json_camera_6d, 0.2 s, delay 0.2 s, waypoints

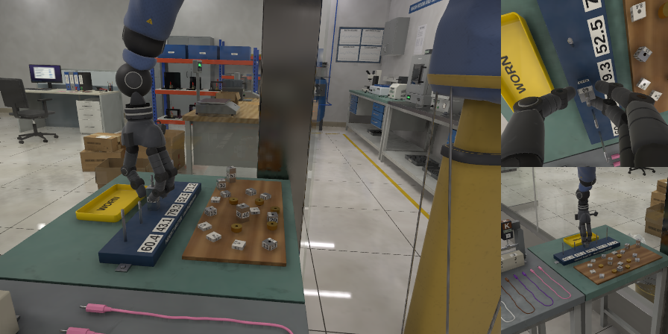R -249 59 763, 4 96 28, 91 8 -41, 29, tips 0 -27 176, 15 28 178, -15 21 177. Base. Camera 373, 3 -95 -31
{"arm": {"position": [-0.249, 0.059, 0.763], "rotation": [0.412, -0.274, 0.869, 0.910, 0.081, -0.406], "gripper": 0.029, "thumb": [0.000, -0.027, 0.176], "index": [0.015, 0.028, 0.178], "middle": [-0.015, 0.021, 0.177]}, "base": [0.000, 0.000, 0.000]}

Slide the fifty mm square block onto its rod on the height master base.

{"arm": {"position": [-0.248, 0.050, 0.760], "rotation": [0.412, -0.275, 0.869, 0.910, 0.081, -0.406], "gripper": 0.031, "thumb": [0.000, -0.027, 0.176], "index": [0.015, 0.026, 0.179], "middle": [-0.015, 0.025, 0.178]}, "base": [0.000, 0.000, 0.001]}
